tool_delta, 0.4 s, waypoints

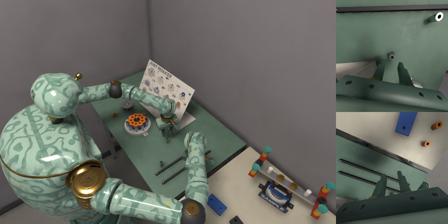R 107 887 506, 0 100 0, -30 0 -95, 30. L -9 923 750, 0 100 1, -93 0 -37, 33. Base. Camera 1002, 0 71 71, 100 0 0

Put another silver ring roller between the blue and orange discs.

R500500500 L499500550500500500500 B500500500
